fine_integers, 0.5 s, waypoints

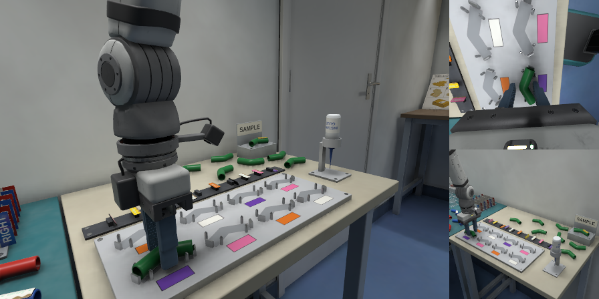R 410 212 30, 0 0 -100, -97 -24 0, 36. Camera 113 238 235, 89 -37 -25, -39 -92 -4
41045,21200,2969,-24732,19311,-46,3591

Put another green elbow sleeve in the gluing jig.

50068,20181,6128,-24727,19304,-50,3591
